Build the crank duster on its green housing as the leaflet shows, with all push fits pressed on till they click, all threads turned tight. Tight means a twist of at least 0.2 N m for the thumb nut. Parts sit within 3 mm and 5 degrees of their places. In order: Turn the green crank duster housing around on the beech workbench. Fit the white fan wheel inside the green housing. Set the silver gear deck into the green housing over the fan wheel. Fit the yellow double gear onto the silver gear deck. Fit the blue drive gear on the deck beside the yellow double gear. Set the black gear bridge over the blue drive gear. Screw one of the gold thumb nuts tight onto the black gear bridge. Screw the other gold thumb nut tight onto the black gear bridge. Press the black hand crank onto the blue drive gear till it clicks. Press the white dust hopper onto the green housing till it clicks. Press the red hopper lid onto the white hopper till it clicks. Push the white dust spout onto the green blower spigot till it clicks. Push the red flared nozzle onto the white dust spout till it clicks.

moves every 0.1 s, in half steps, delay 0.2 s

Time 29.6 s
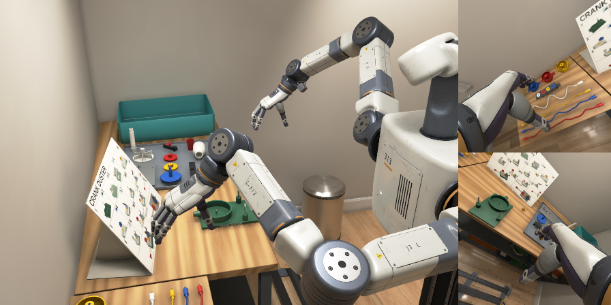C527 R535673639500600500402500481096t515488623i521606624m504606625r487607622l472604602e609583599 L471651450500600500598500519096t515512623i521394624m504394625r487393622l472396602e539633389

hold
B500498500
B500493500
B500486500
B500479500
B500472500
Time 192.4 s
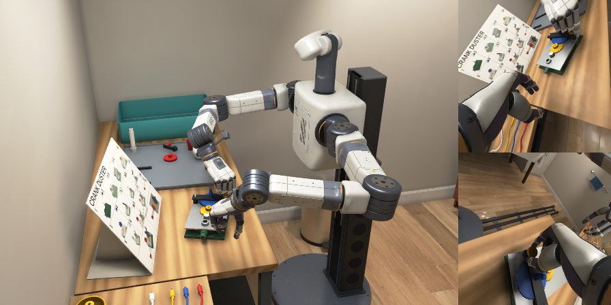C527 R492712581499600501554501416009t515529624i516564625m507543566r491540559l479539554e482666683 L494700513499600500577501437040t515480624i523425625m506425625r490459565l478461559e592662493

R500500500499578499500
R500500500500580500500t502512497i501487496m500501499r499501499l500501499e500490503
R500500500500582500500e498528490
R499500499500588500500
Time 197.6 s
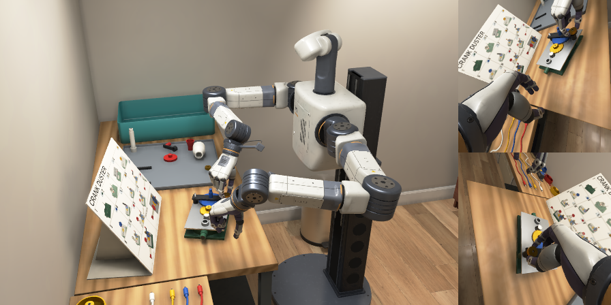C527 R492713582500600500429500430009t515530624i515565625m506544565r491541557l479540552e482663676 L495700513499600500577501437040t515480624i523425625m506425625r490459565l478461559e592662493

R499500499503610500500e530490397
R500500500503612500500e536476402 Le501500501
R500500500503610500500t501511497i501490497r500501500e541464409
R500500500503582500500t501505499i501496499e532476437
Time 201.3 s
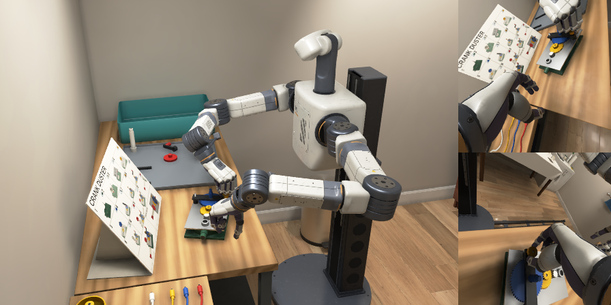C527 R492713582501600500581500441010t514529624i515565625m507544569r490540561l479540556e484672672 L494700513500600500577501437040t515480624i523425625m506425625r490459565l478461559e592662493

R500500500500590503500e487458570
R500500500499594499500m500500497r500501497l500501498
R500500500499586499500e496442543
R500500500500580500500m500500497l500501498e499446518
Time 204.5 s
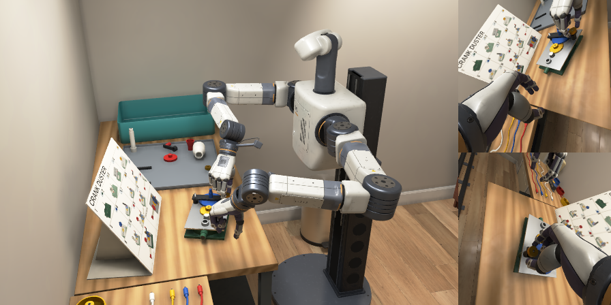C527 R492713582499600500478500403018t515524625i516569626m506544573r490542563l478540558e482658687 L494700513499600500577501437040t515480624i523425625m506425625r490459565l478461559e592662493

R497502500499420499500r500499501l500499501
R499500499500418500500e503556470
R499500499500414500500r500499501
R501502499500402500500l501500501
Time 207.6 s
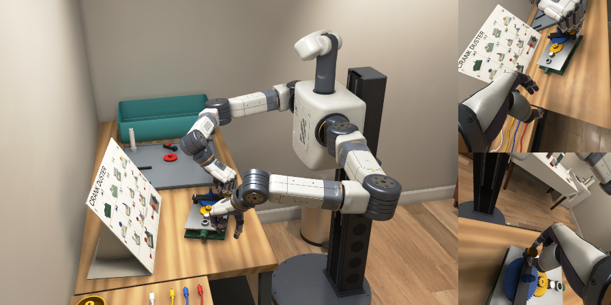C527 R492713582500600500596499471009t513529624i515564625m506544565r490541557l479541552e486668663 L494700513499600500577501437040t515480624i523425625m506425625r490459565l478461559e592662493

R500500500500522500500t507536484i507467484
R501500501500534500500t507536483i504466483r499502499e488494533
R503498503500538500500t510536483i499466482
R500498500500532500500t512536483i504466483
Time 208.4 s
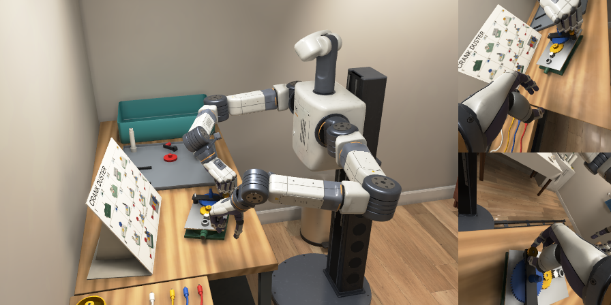C527 R492713582500600500584500445009t513530624i516563625m506545563r490543556l478542551e483668672 L494700513499600500577501437040t515480624i523425625m506425625r490459565l478461559e592662493

R500500500500530500500t510544475i509459475
R500500500500536500500t510546473i509457473
R500500500500538500500i510457473
R501498499500538500500t510545473i510456473
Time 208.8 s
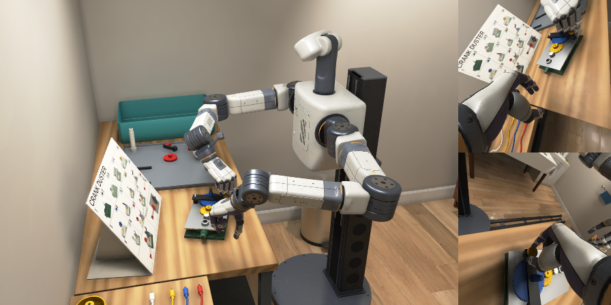C527 R492713582500600500575500434008t514531624i516564625m506545563r490543556l478542551e483667676 L494700513499600500577501437040t515480624i523425625m506425625r490459565l478461559e592662493

R503498500500536500500e495480528
R501498499499522499500 Le500496500
R501498499
hold
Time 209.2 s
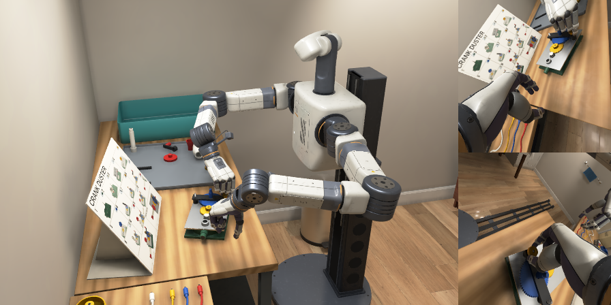C527 R492713582500600500555500417007t514532623i515565625m506545563r490543556l478542551e482664681 L494701513500600500577500437040t515480624i523425625m506425625r490459565l478461559e592663493

hold
R503498497501516501500
R503498497501532501500
R501498499499538501500
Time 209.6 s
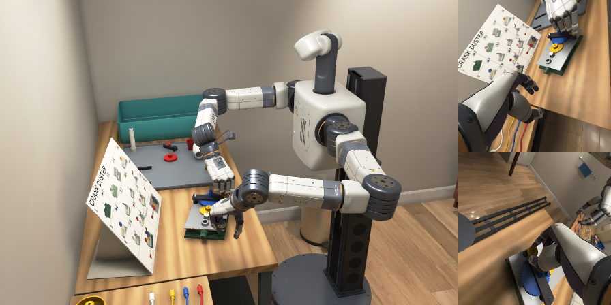C527 R492713582501600500553499415007t514532623i515565625m506545563r490543556l478542551e482663682 L494700513500600500577500437040t515480624i523425625m506425625r490459565l478461559e592662493

R500498497499538501500
R500498497500538500500
R500498497500536500500
R500498497500524500500t513544474
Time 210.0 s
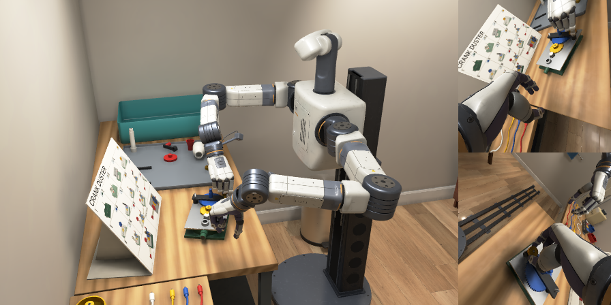C527 R492713582500600500529500404007t513532623i515565625m506545563r490543556l478542551e482659686 L494700513500600500577500437040t515480624i523425625m506425625r490459565l478461559e592662493

hold
hold
hold
R497498497499502501500t516544474i510455473
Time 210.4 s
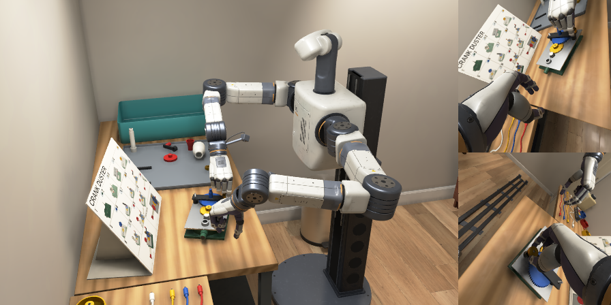C527 R492713582501600500516500401007t511532623i516565625m506545563r490543556l478542551e482657687 L494700513500600500577500437040t515480624i523425625m506425625r490459565l478461559e592662493

R494498497500508503500
R494498497501528501500
R496498496500544500500t511535483i507464482
R497498497500536500500t503513496i502487496e504464496
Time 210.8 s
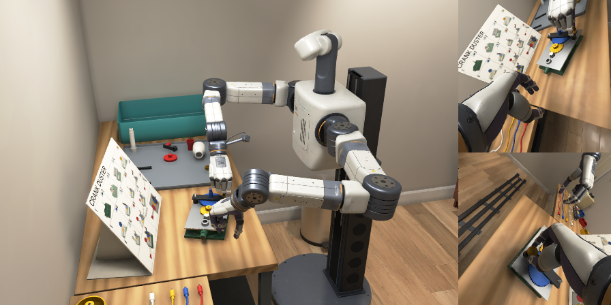C527 R492713582500600500507500400008t514532624i516565625m506545563r490543556l478542551e482655687 L494700513499600500577500437040t515480624i523425625m506425625r490459565l478461559e592662493

Rt499499500i500501500
R496500499501506501500t501498500i500504500
Rt501497499i499506500
Rt502494500i499507500m500499505r500498503l500499502
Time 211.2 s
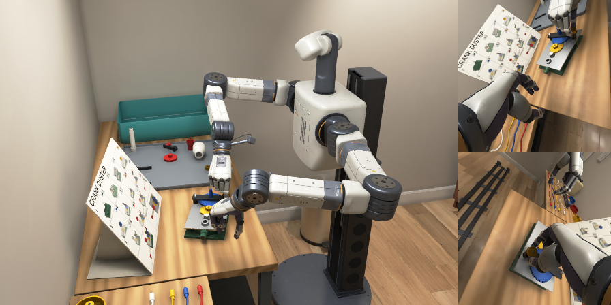C527 R492713581500600500492500400012t512528624i516566625m506545563r490543556l478542551e482650686 L495700513499600500577501437040t515480624i523425625m506425625r490459565l478461559e592662493

R500500500t502494500i499503500m500498507r500498506l501498505
Rm500498508r500500505l500499504
Rm500500506r500500503
R499498501r500500502l500500502
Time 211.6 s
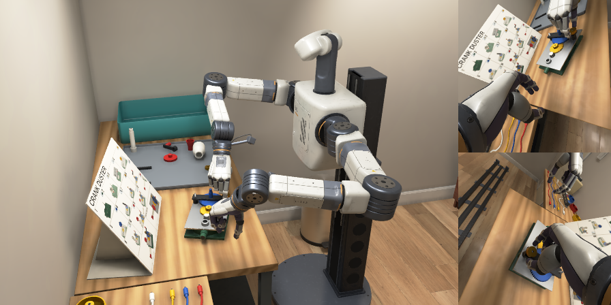C527 R492713582500600500491500400019t514522624i515572625m506543570r490541561l478540555e482650686 L495700513499600500577501437040t515480624i523425625m506425625r490459565l478461559e592662493

R500484503r500500502
R497466509t500498500i500502500m500500501r500500502
R494448527m500500501r500500502l500500502
R488440551500498500500r500500502
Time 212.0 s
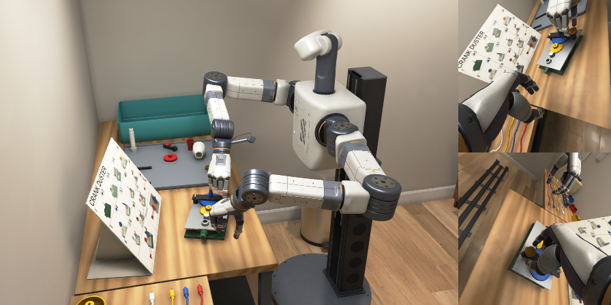C527 R491709582500600500491500400021t515521624i515572625m506543573r490541563l478540557e483648687 L494700513500600500577501437040t515480624i523425625m506425625r490459565l478461559e592662493

R482452578500496500500l501500501
R475472597500496500500r500499501l501500501e512498601
R473488606500496500500l501499501e519502608
R474496607500496500500r500499501e525512605
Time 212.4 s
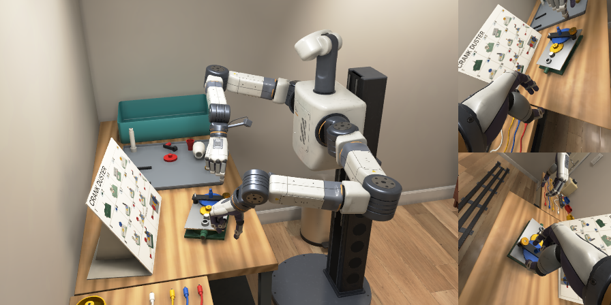C527 R488699597500600500493500400023t514520624i515573625m506543574r490541565l479540559e484646704 L495700513499600500577501437040t515480624i523425625m506425625r490459565l478461559e592662493

R474502607501496499500e531520602
R473504606501496499500e536524596
R473506606501496499500e543522595
R473506606500496500500e548522589
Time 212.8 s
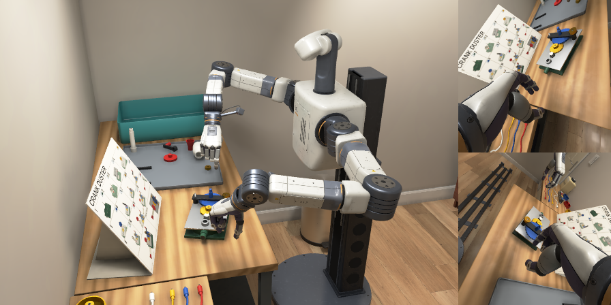C527 R482699620500600499496499400023t514520624i515573625m506543574r490540566l479539560e491649726 L494700513499600500577501437040t515480624i523425625m506425625r490459565l478461559e592662493

R475508606500494500500e552520582
R474510604
R474520604501496499500
R474532599503496500500
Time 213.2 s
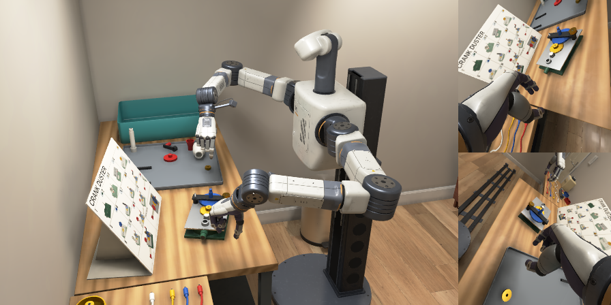C527 R477701643500600499499499400023t514520624i515573625m506543574r490540566l479539560e503654745 L495700513499600500577501437040t515480624i523425625m506425625r490459565l478461559e592662493

R480552577
R486566553500498500500
R493558529
R496540510
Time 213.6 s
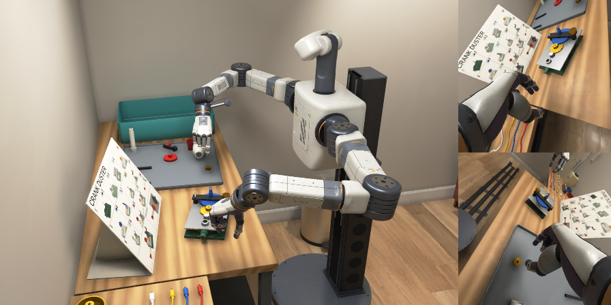C527 R473711660500600499501499400023t514520624i515573625m506543574r490540566l479539560e512660754 L495700513499600500577501437040t515480624i523425625m506425625r490459565l478461559e592662493

R499522501
R500510500
R500504500
Re496492499
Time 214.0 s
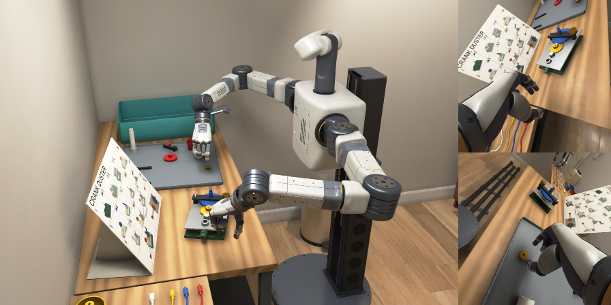C527 R472717662500600499501499400023t514520624i515573625m506543574r490540566l479539560e513663755 L494700513499600500577501437040t515480624i523425625m506425625r490459565l478461559e592662493

hold
hold
hold
hold
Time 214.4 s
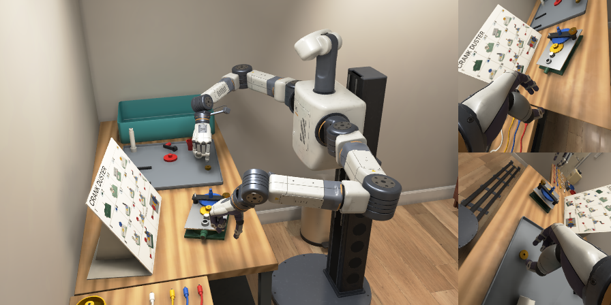C527 R472717662500600499501499400023t514520624i515573625m506543574r490540566l479539560e513661755 L494700513500600500577501437040t515480624i523425625m506425625r490459565l478461559e592662493

R501512499
R501526499
R501538499503498500500
R500540500t501504500i500496500
R500538500500500500500
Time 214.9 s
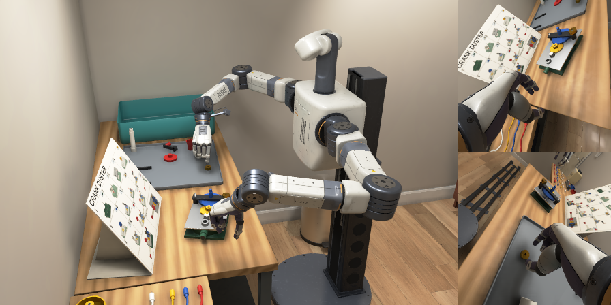C527 R473721662500600500502500400023t514520624i515573625m506543574r490540566l479539560e512663754 L494700513499600500577501437040t515480624i523425625m506425625r490459565l478461559e592662493

R500532500t501500500i500500501
R500518500t500504500i500496500m500500499r500500499l500500499
Rt500501501i500498500m500500501r501500500l500501500
Rt500504500i500495499m500501500r500500499l500500499
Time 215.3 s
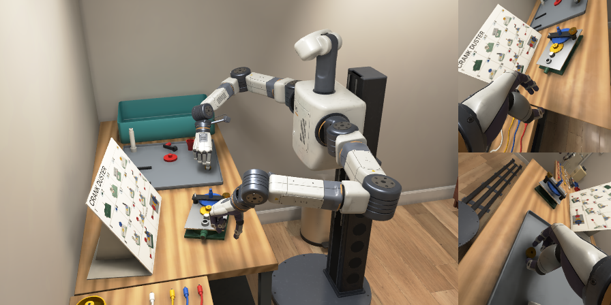C527 R473728662500600500502500400020t515522624i515572626m506543574r490540566l479539560e511665754 L494700513500600500577501437040t515480624i523425625m506425625r490459565l478461559e592662493

Ri500496500m500500501r500500501l500500501
Rt500504500i500496500
Ri500496500
Rt500503500i500495500
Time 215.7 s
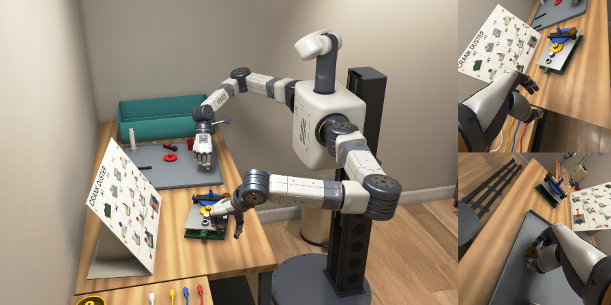C527 R473728662500600500502500400014t515526624i515567625m506543574r490540566l478539560e511665754 L494700513499600500577501437040t515480624i523425625m506425625r490459565l478461559e592662493

Rt500502499i500497499r500500499l501500499
Rt500507498i501493498m500500498r500500498l501500498
Rt501512497i502489497m500500497r500500497l501500497
Rt501512497i502489497m500500497r500500497
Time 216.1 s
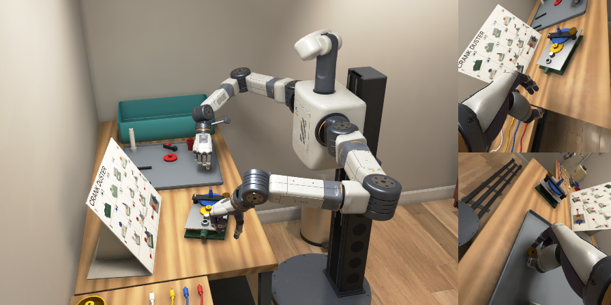C527 R473728662500600500502500400012t515527624i515565625m506543574r490540566l479539560e511665754 L494700513499600500577501437040t515480624i523425625m506425625r490459565l478461559e592662493

Rt501513497i501488497m500500497r500500497l501500497
Rm500500497r500500497
Rm500500497r500500497l500500498
Rm500500497r500500497l500500498
